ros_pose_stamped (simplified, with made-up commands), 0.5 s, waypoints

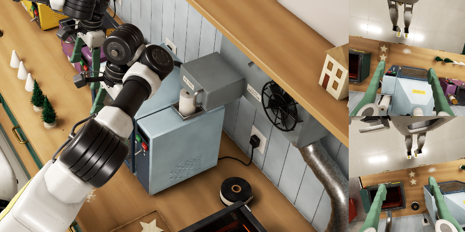R 386 -166 631, -19 0 -98, 0 100 0, 124. L 464 141 554, -16 0 -99, 0 100 0, 124. Camera -34 -1066 1650, 40 59 -70, 85 -53 4
right_pose: {position: {x: 0.3864, y: -0.1664, z: 0.6313}, orientation: {x: 0.000, y: -0.996, z: -0.001, w: 0.094}}
right_gripper: {position: 0.1240}
left_pose: {position: {x: 0.4640, y: 0.1410, z: 0.5542}, orientation: {x: 0.000, y: -0.997, z: 0.000, w: 0.082}}
left_gripper: {position: 0.1240}

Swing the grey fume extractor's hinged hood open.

right_pose: {position: {x: 0.4115, y: -0.1665, z: 0.5470}, orientation: {x: 0.001, y: -0.990, z: -0.001, w: 0.143}}
left_pose: {position: {x: 0.4812, y: 0.1399, z: 0.4631}, orientation: {x: 0.000, y: -0.991, z: 0.000, w: 0.133}}
